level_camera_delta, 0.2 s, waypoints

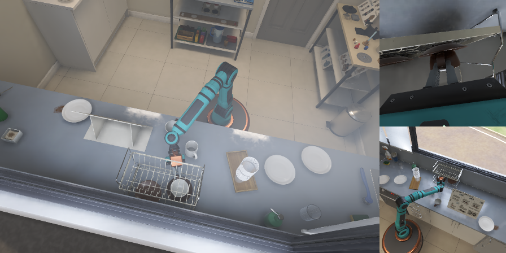R 6 1233 397, 17 34 -92, 98 0 18, 16. Base. Camera 1329, 5 86 51, 100 -6 0

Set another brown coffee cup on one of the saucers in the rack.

R499501499501500500484 B500500500
